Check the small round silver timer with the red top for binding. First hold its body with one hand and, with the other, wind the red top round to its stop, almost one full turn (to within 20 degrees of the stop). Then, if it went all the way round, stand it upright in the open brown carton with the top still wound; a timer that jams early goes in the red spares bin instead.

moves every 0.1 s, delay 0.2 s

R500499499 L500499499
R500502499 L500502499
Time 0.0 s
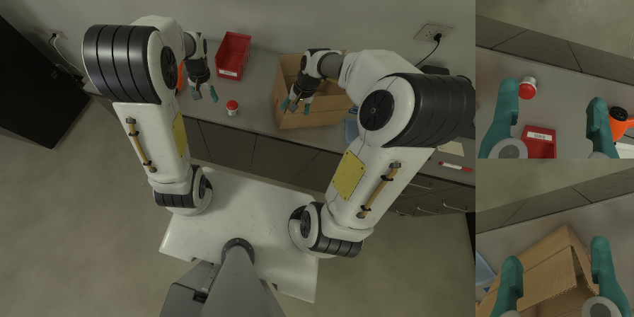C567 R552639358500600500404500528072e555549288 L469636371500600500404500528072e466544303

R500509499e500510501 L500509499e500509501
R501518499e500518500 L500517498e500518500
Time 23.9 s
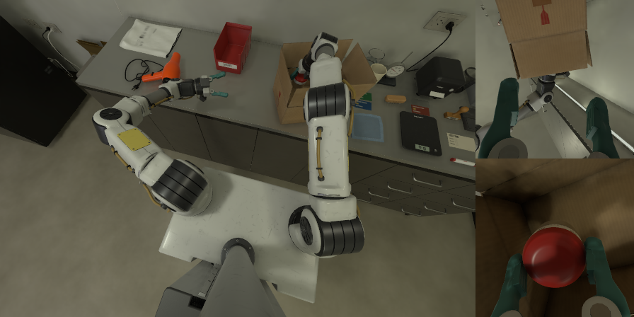C568 R569649409498594533600502499061e550583317 L489647399598507516488459590072e412611323

R500499498
hold
L502499499
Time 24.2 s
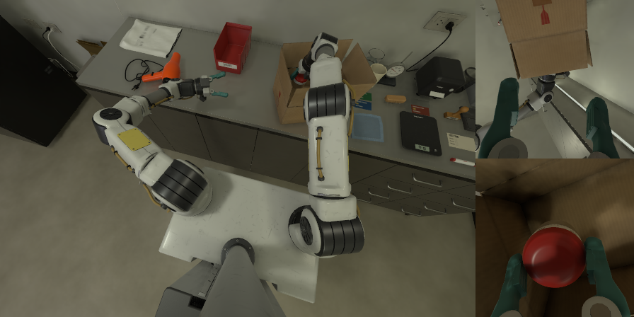C568 R569649409498594534600502499061e550583317 L489647399598507516488459590072e412611323

hold
R501498498
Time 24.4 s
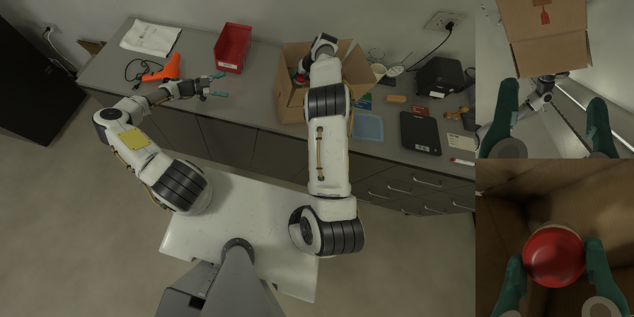C568 R569649409498594534600502500061e550583317 L489647399598507516488459590072e412611323

hold
hold
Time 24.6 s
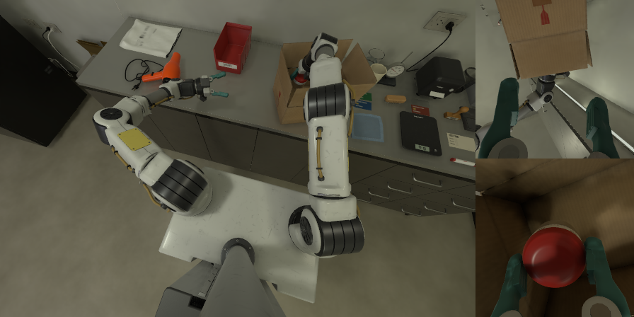C568 R569649409498594534600502500061e550583317 L489647399598507516488459590072e413611323

R500511498499500499500
R499524497497500498500
R498538496495500497500
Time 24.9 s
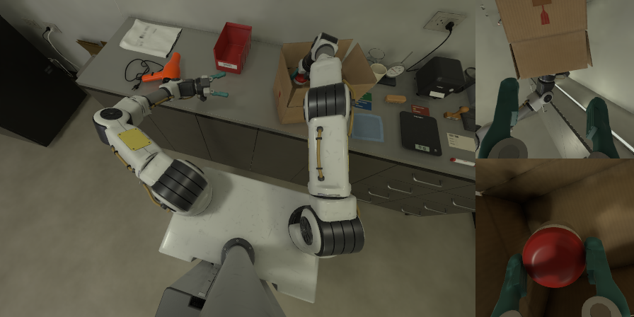C568 R569649409498594534600503500061e550583317 L489647399598507516488459590072e413611323

R498544496494499497500
R498544496494499497500
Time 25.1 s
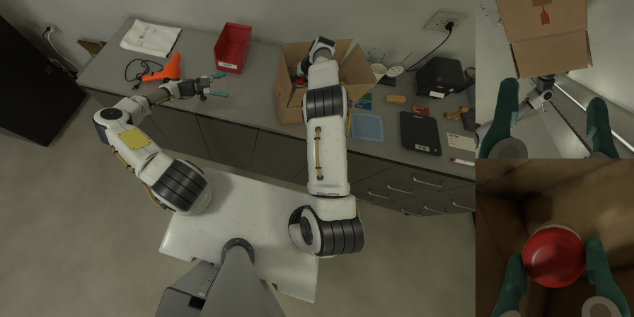C568 R569653409499595532600502500061e549586319 L489647399598507516488459590072e413611323

R498538496495500497500
R499528496497500497500
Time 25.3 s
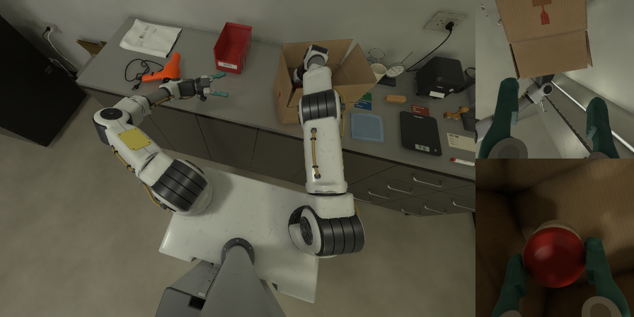C568 R568664409501596527600499500061e549593320 L489647399598507516488459590072e413611323

R499519497e508518503
R500512498
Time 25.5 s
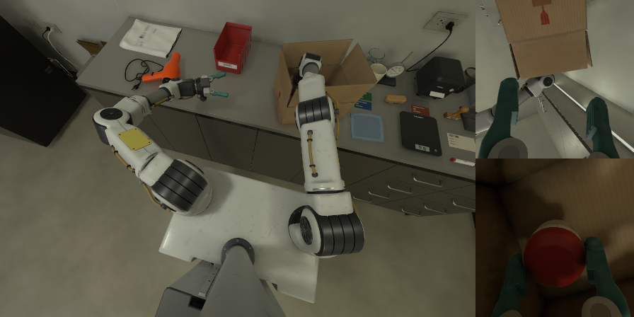C568 R568670408502597524600497500061e550600322 L489647399598507516488459590072e413611323

R500507499500500500500
R500503498
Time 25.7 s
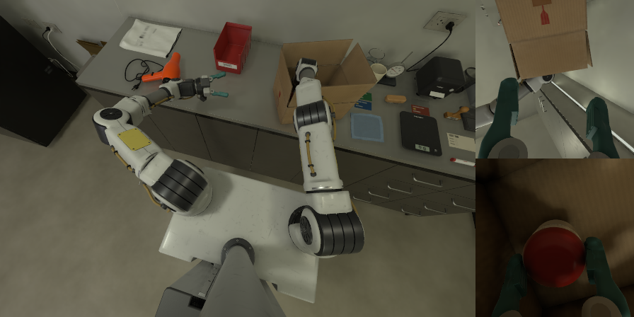C568 R568676408505597522600495501061e551603322 L489647399598507516488459590072e412611323

R500501497
hold
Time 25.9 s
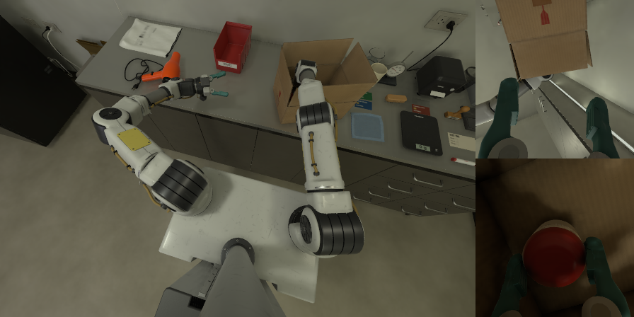C568 R568678408505597522600495501061e552604322 L489647399598507516488459590072e412610323

hold
R501499498500500500500
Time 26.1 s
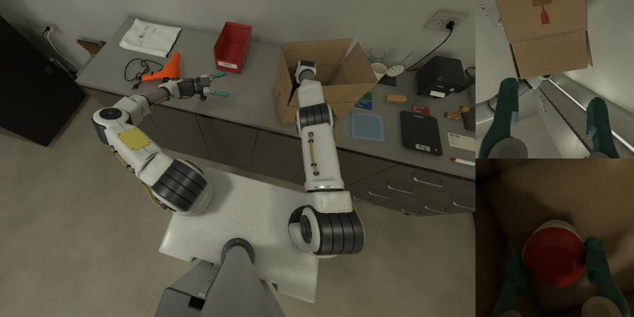C568 R568678408505597522600495500061e552605322 L489647399598507516488459590072e412610323

hold
hold
hold
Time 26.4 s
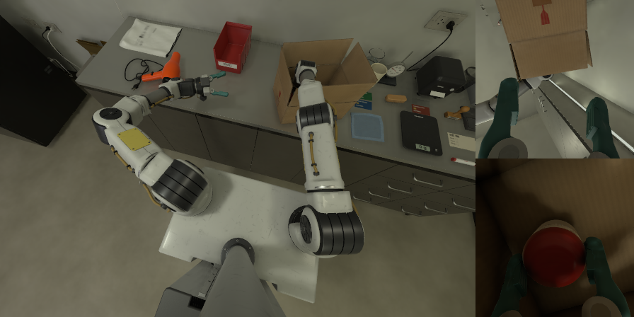C568 R568678408504597522600495500061e552605322 L489647399598507516488459590072e413610323

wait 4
R501498498500500500511
R501499498
hold
hold
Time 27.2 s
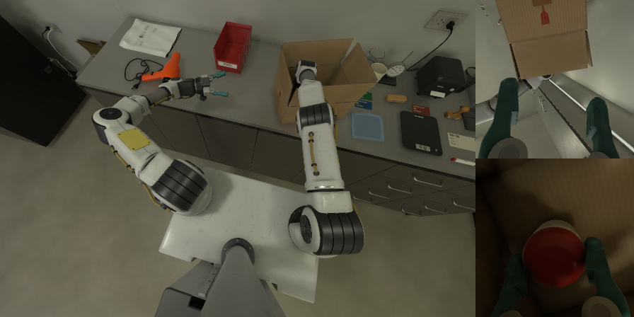C568 R568678408504598522600495500061e552605322 L489647399598507516488459590072e413610323

hold
R500494498
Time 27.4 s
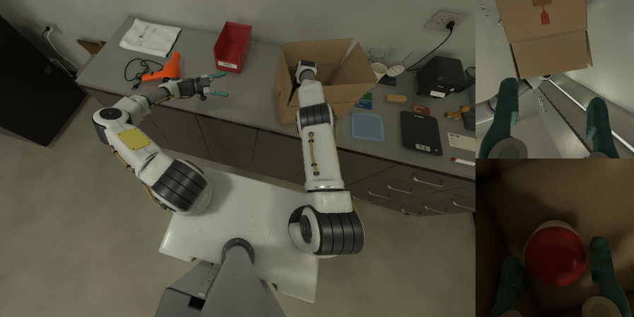C568 R568678408505598522600495500072e552605322 L489647399598507516488459590072e412610323

R500487498
R501473499503500502500
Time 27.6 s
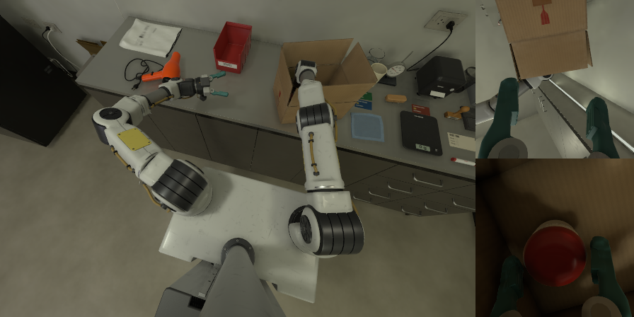C568 R568678408505598522600495500072e552605322 L489647399598507516488459590072e413610323

R502458500505500503500
R503446500507500504500
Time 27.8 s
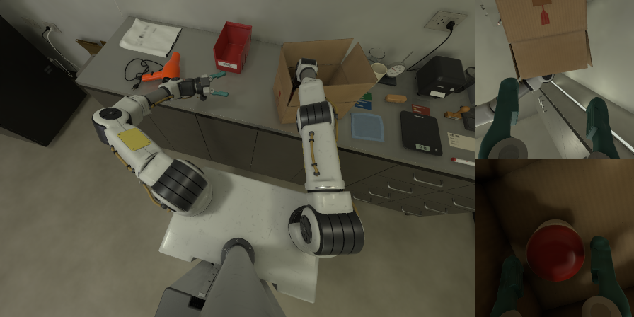C568 R568675408504597522600495500072e552603322 L489647399598507516488459590072e412610323

R504440500507500505500
R504437501508500505500
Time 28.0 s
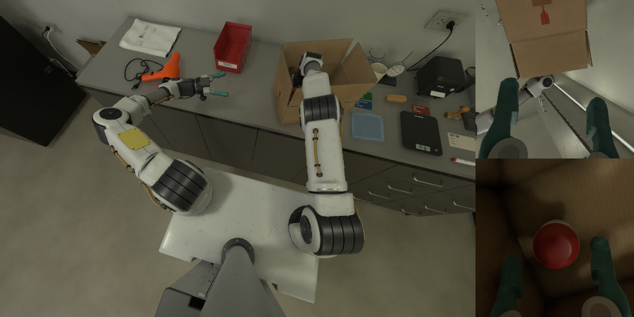C568 R568668409502597525600497500072e551595321 L489647399598507516488459590072e412610323

R502437501509499505500
R499441501510497505500
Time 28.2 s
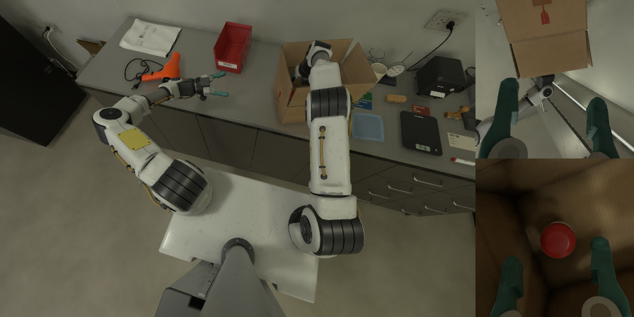C568 R569653409499595532600501500072e552586319 L489647399598507516488459590072e413610323

R496448500509496505500
R494456500508496504500
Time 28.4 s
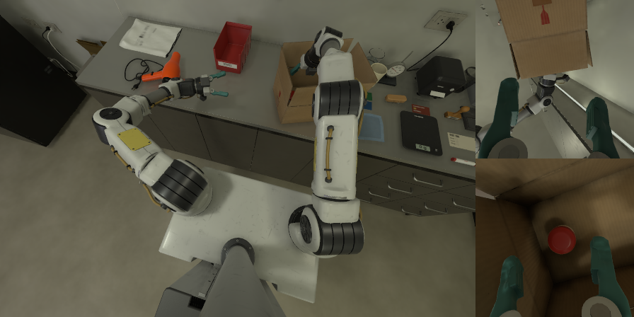C568 R569640410495592538600505501072e552578315 L489647399598507516488459590072e412610323

R492465499507497503500
R494477499505498501500
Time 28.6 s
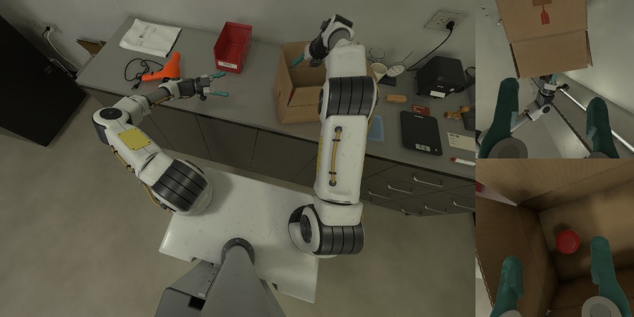C568 R568633410492590543600507504072e553573312 L489647399598507516488459590072e413610323

hold
hold
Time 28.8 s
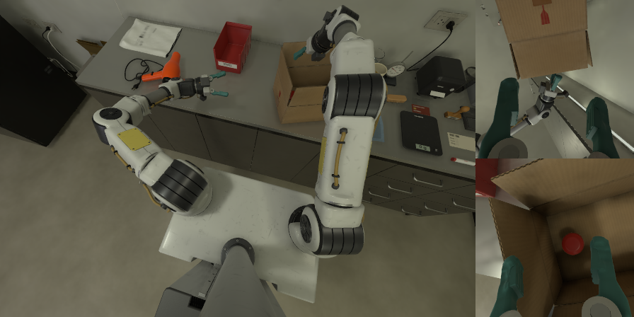C568 R566624410489587548599509507072e553569310 L489647399598507516488459590072e412610323

R501500498
hold
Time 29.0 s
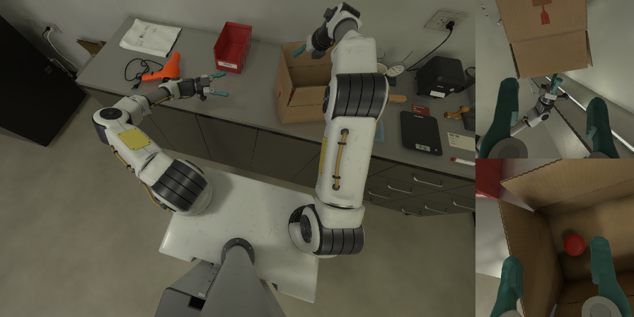C568 R566623410489587549599508508072e553567309 L489647399598507516488459590072e413610323

R500499498
hold
